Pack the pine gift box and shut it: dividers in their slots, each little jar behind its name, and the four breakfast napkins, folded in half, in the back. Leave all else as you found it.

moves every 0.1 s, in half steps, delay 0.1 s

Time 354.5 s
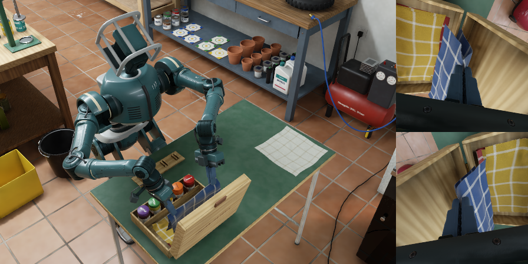C541 R486784469541590485441539571002e397762503 L519786502513590459570462439002e521745600

R530498465493502493500 L533498465494498492500
R525506471493502496500 L528506471494498492500
R519506477494502497500 L521506478494498494500
R514504486496502496500 L514504486
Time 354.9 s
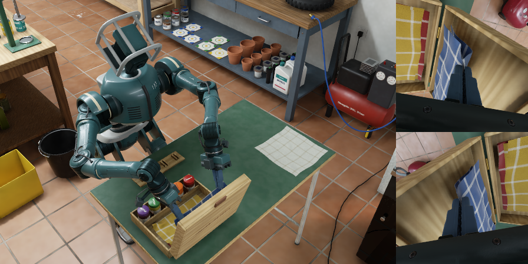C541 R493783462545587480444545570002e403761504 L526784495518588455569456442002e514747595

R508504491 L510504490499498499500
hold
R501500499 L501500499
hold
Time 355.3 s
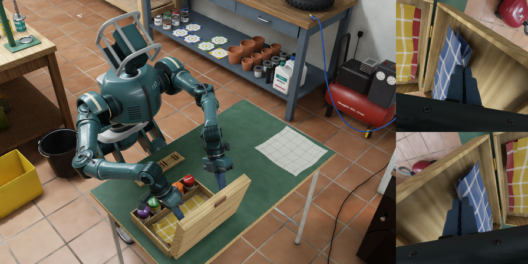C541 R494784460547586479445547569002e405761504 L528785493519587454569455443002e512748593

hold
hold
hold
hold
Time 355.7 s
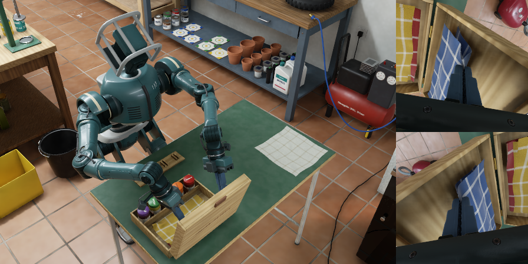C541 R495784460547586479445547569002e405761504 L528785493519586454569454443002e512748593

hold
hold
hold
hold
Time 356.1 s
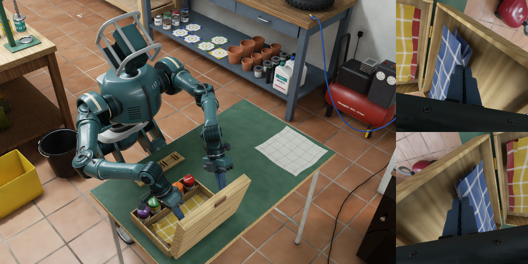C541 R495783460547586478445547569002e405761504 L528785493519586454569454443002e512748593

hold
hold
hold
hold
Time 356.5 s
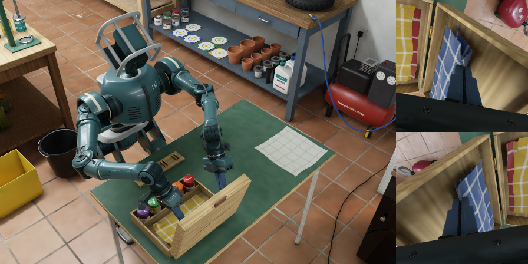C541 R495783460547586478445547569002e405761504 L528785493519586454569454443002e512748593

hold
hold
hold
hold
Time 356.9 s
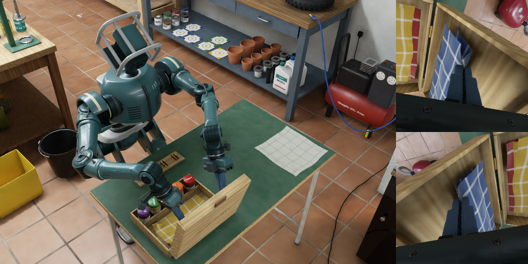C541 R495783460547586479445547569002e405761504 L528785493519586454569454443002e512748593

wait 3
R499504499 L500504500
R497510500 L500510500
R499518501 L499520501
R497526503 L497526503
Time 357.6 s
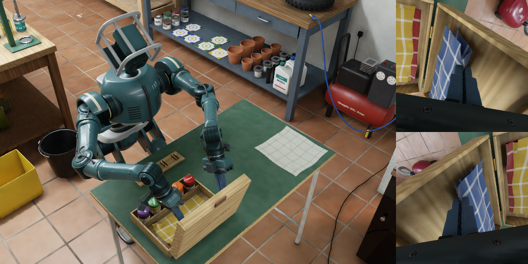C541 R494785460547586478445547569002e405762504 L528786493519586454569454443002e512748593

R492536509501498501500 L493534507501502501500
R486540514503498503500 L488540513503502503500
R481540520504498504500 L482542522504502504500
R477540525506498506500 L477540525506502506500
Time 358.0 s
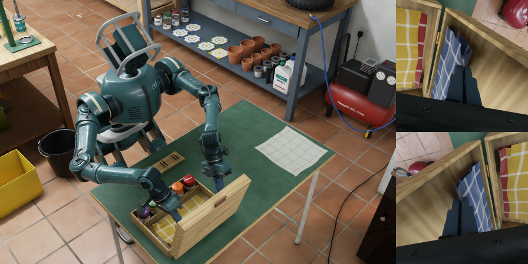C541 R492792462546587480444546569002e402765503 L526793495518587455569456442002e516751595

R475538526507498507500 L475538526507502507500
R475540526507498507500 L475538526507502507500
R477540525507498507500 L475540526507502507500
R475540526507498507500 L477540525506502506500e516504512
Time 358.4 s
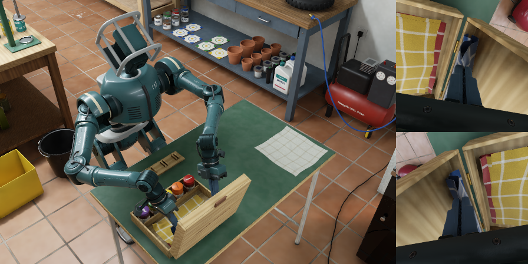C541 R487800468542589485441540570002e396769503 L521801501513590458570462439002e521753598

R475538526506498506500 L477538525506502506500e514504511
R475538529506498506500 L477536527506502506500
R477536527506498506500 L474536527506502506500
R474536527506498506500 L474536527506502506500
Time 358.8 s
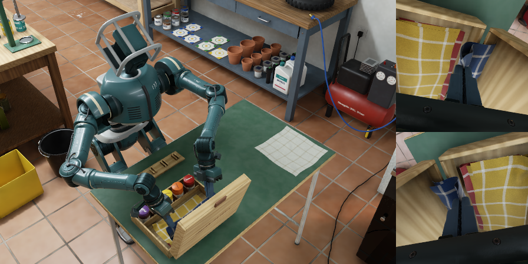C541 R482808473539592489439534571002e391772503 L516809506509592462570467437002e525754601

R474536527506498506500 L474536527506502506500
R472534529506498506500 L472536529506502506500
R472532529506498506500 L472534529506500506500
R472534529506498506500 L472532529507500507500
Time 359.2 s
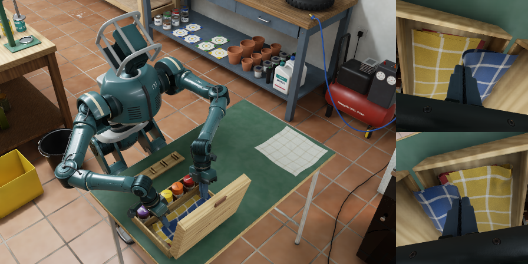C541 R477816479535593493437529572002e386774504 L510817512505594465571472435002e528757603

R472532529506500506500 L472532529507502507500
R474528530506500506500 L474528530506502506500
R475522526506498506500 L475522526504502504500
R479516522504498504500 L479516522504502504500
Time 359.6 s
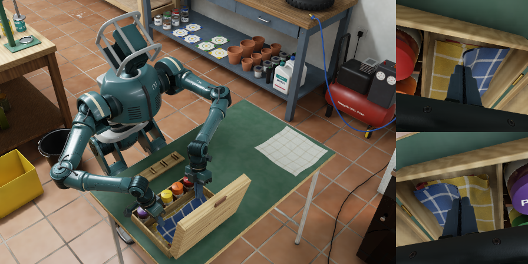C541 R471822485532595497435524572002e381776504 L505823518501595469571477433002e530759605

R486512514 L486512514
R493506510501500501500 L492506509
R497502506 L496504504
R499500501
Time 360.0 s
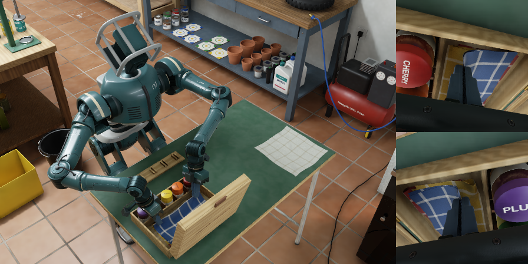C541 R469824488530595498434522572002e378777505 L502825521500596471571480433002e531760606

L500500500
hold
R500500500500500500516 L500498500500500500516
hold
L500500500
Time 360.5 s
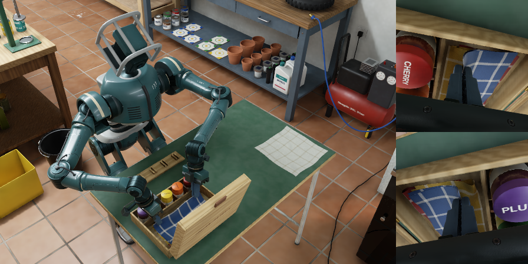C541 R468824488530595499434522572003e378777505 L502825521500596471571480433007e531760606

hold
hold
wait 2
R499496501 L499496501501500501500
R499488501501500501500 L496488502
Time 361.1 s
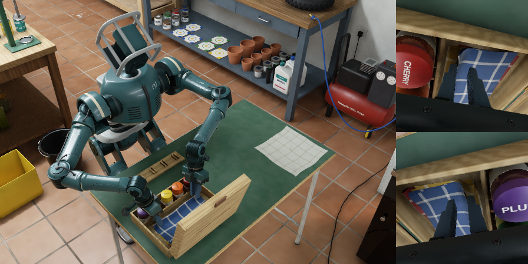C541 R468824488530595498434522572018e378777505 L502825521500596471571480433018e531760606

R497476503503500503500 L496476502501500501500
R496468504503498503500 L494468503503500503500
R496460504503498503500e500478497 L496460504503500503500
R499454501 L500454503503500503500
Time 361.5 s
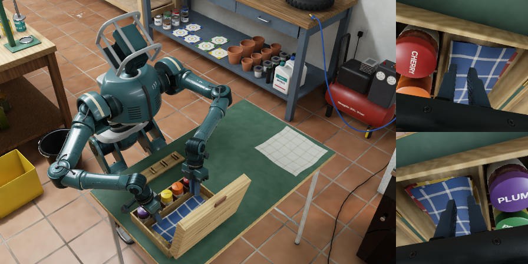C541 R468820488529596500434520572018e378775505 L501821521498596472571482432018e531758606

R504452496503500503500 L503450497503502503500
R508454491504500504500 L508452491504502504500
R512456487506498506500 L511456486504502504500
R515458484504498504500 L515458484504500504500
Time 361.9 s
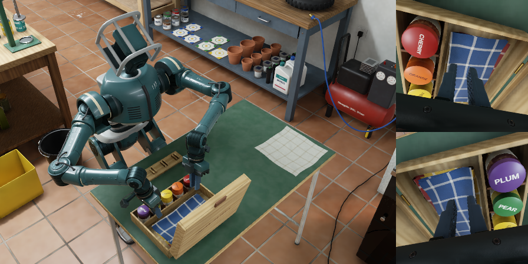C541 R468810488527596502433517572018e381771504 L502811521496597474571485431018e530754606

R515462484504498504500 L514460486504500504500
R512468487 L512468487504502504500
R510478490503500503500 L510478490
R507486493 L506486494
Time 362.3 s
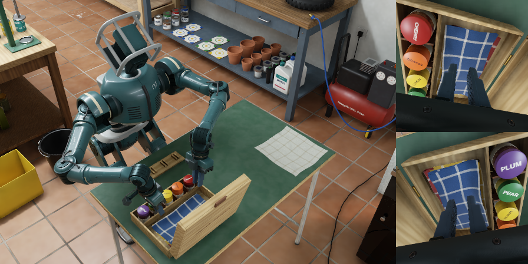C541 R471802485524597506432512572018e388768503 L505803518492597478571490430018e527752604

hold
L501498499
hold
R500500500
R501500501500500500534 L501500501500500500534
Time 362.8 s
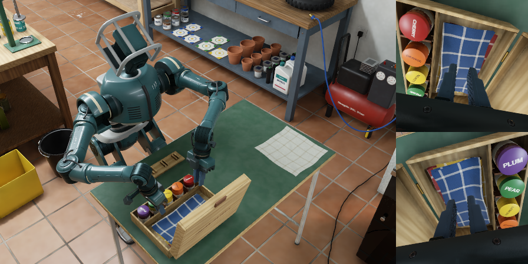C541 R472800484523597506432511572018e390767503 L505801517492597478571490430018e526751603

R506500506 L507500504
R514500511 L516502510501502501500
R527502521501502501500 L529502519501504501500
R540504530501506501500 L542504529503504500500
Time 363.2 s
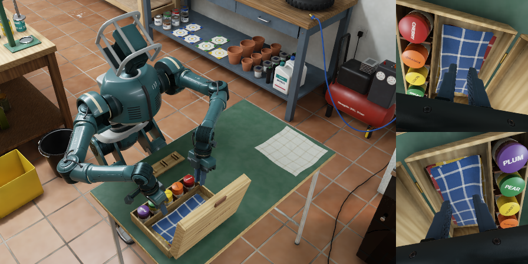C541 R473800485523597506432511572039e391767503 L507801518492597478570490430018e527751604

R555504541501506501500 L559506540503506500500
R566506549503506503500 L572506546503508503500
R575506555503508503500 L579506550503510503500
R576506556503508503500 L580506552503510503500
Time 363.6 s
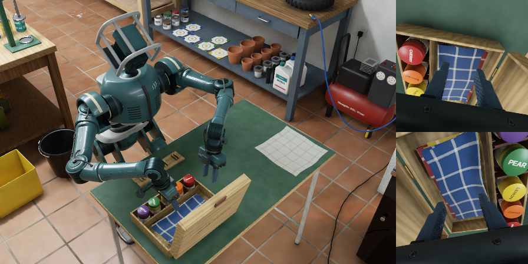C541 R484801493522597507434509575052e400767503 L518802525490598480567492427044e534752611

R576506556504508501500 L579506553504510501500
R576506556504508501500 L580506552504510501500
R576506556501508501500 L580508552503510503500
R575506558501508501500 L580508552503508503500
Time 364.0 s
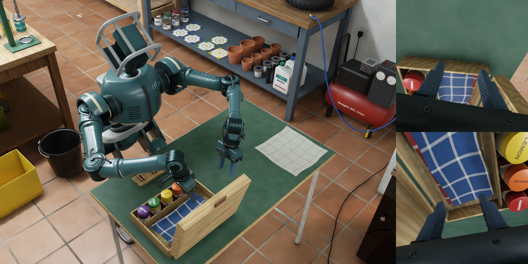C541 R500803505520598509439506579052e415767507 L535803536487598483562495422052e541754621

R575508558503508503500 L582508553504508501500
R576508556503508503500 L580506552504510501500
R575506555501508501500 L580506552504510501500
R571504554503508500500 L576506551503508503500
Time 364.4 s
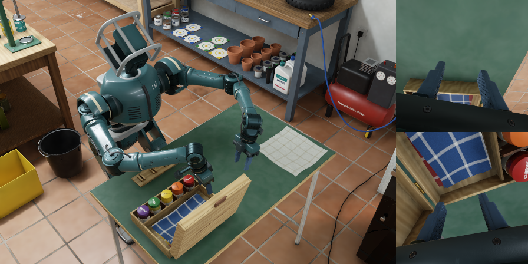C541 R516804517519598509444503582052e431766514 L552805547484598487556498417052e545756628

R559504545503506500500 L565506542503508503500
R549504536501506501500 L552504533503506500500
R535502525 L534502522503504500500
R522502515 L522502515
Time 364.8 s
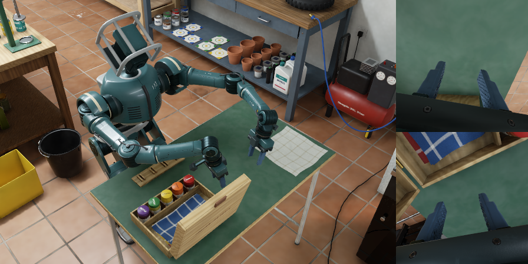C541 R528805527518598510448501585052e444765523 L566806556482598489552500414052e547758631

R509500505 L510502507500502500500
hold
hold
R500500500
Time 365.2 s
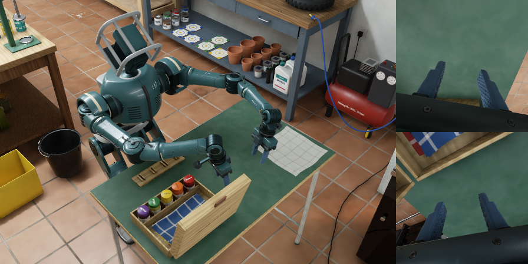C541 R531805529518598510448501585052e447764526 L569806558482598490550501414052e547758632

hold
B500502500
B500506501
B501511502
B501515503
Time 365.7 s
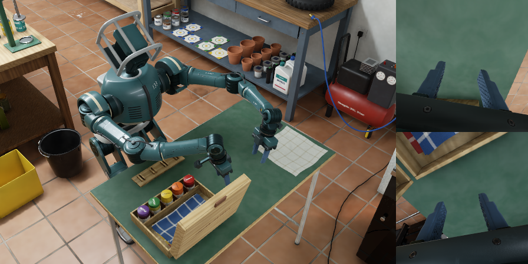C541 R532805530518598510448501585052e447764526 L570806559482598490551500414052e547758632

B502519503
B502522504
B502526504
B502529505
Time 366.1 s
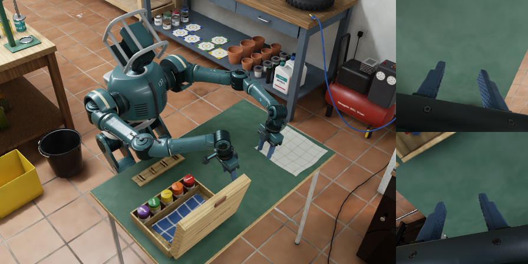C541 R540805536518598510447501585052e454764531 L577806566482598490551500414052e553758638

B502532505
L500500500 B502535506
B503537506
B503538507
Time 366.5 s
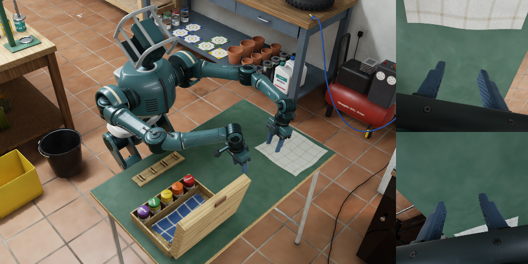C541 R552805547518598510446501584052e466764540 L589806577482598490553500415052e563758649

B503539507
B502539507
B503539507
B503539507
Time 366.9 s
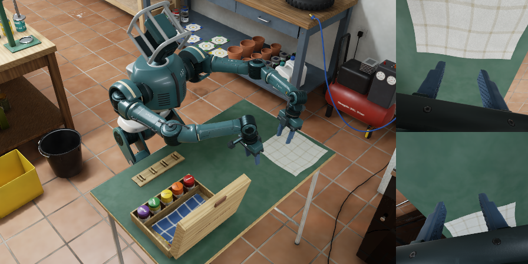C541 R566805560518598510444501583052e480764551 L603806591482598489554500416052e575758662

B503539506
B502537506
B502535506
B502533506
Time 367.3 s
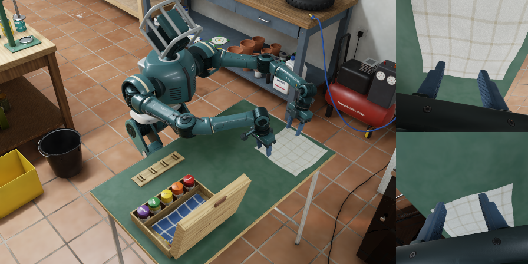C541 R580805573518598511443501582052e494764563 L616806604483598489556500417052e587758675

B503530505
B502527505
B502523504
B501520503
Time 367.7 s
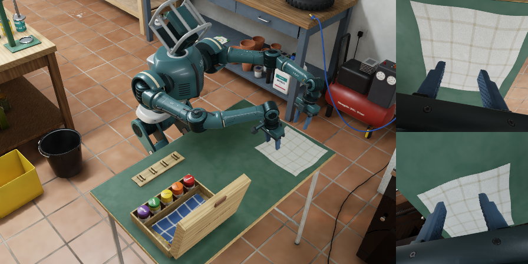C541 R590805583517598511441501581052e505764572 L625806615483598489557501418052e596758686

B501516502
B501512502
B501507502
hold
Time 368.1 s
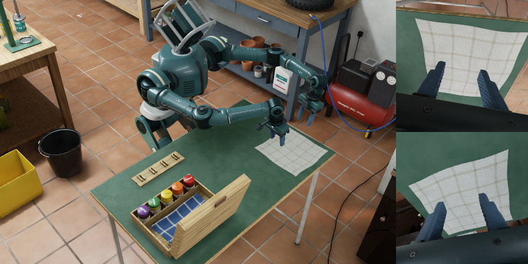C541 R595805588517598511441501581052e511764577 L630806620483598488558500418052e601758692

hold
hold
R500504500 L502504499
R502510499 L502510499
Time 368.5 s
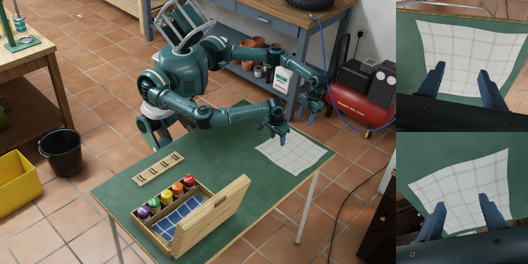C541 R595805588517598511441501580052e511764578 L630806621483598488558500418052e602758692

R503522497 L503522497
R503532497 L505530496
R504542499 L508542493
R506548495 L509550492500498500500
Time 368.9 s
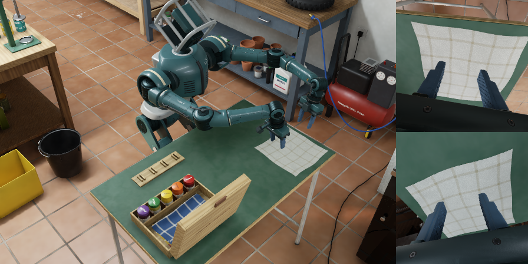C541 R596810588517598511441501580052e512766578 L631811620483598488558501419052e602760691

R507554496 L510554494
R506556495 L510554494
R505554496 L509554492
R505552496 L508552493
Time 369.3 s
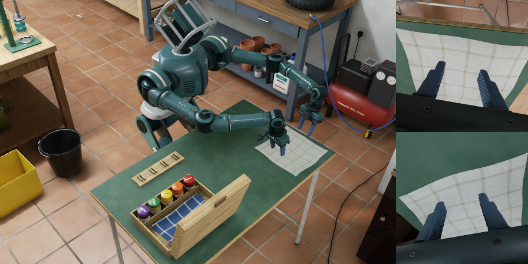C541 R597821587517598511441501580052e512771579 L633822618483598488559501419052e601765688

R504546499 L505544496
R503536500 L502536499
R500524500 L500526500
R499516498 L500516500
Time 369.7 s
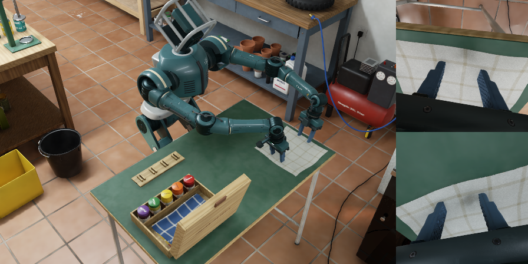C541 R598830587517598511441501580052e513776581 L634831618483598488559501419052e599770685

hold
hold
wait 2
R500502500 L500502500
R500504500 L500506500
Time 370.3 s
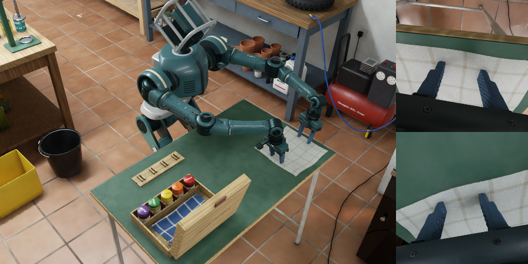C541 R598832587517598511441501580052e513777581 L634832618483598488559500419052e599771685

R500506500500498500500 L500508500
R501506502 L500508500
R500506500 L500508500
L500508500
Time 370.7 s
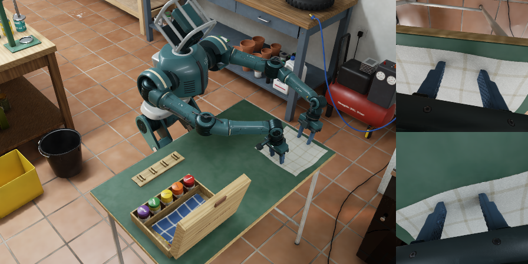C541 R598832587517598512440501580052e513777581 L634834618483598488559500419052e599771685

R500506500 L500512500
hold
L500510500
R500508500
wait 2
R500508500500500500495 L500510500500500500495
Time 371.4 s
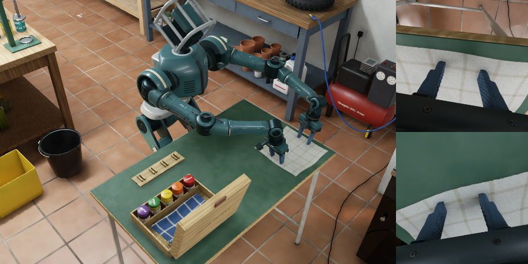C541 R598832587518598512440501580052e513777582 L634834618483598488559500419052e599771684

hold
L500508500
hold
R503508497500502500494 L502510499500500500494
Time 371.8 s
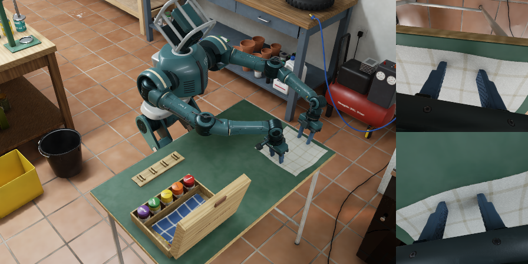C541 R598832587517598512440501580048e513777581 L634834618483598488559500419048e599771685

hold
hold
L500508500
R502508499500500500494 L500508500500500500494
hold
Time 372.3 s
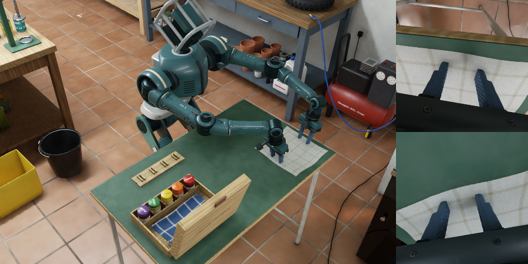C541 R598832587517598512440501580042e513777582 L634834618483598488559500419043e599771685

R500506497 L502510499
hold
R500508497500500500495 L500508500500500500494
hold
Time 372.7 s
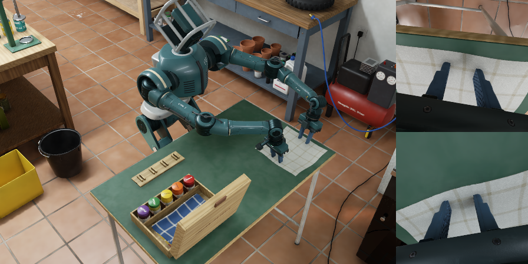C541 R598832587518598512440501580037e513777582 L634834618483598488559500419038e599771685

hold
L502510499
R502508499498500501494 L502510499500500500494
hold
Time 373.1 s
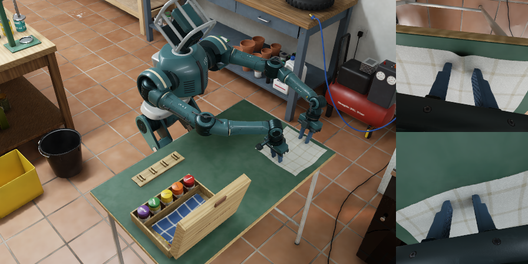C541 R598832587518598512440501580033e513777581 L634834618483598488559500419033e599771685

hold
hold
R502510499500502500494 L500508500500500500494
R502508499
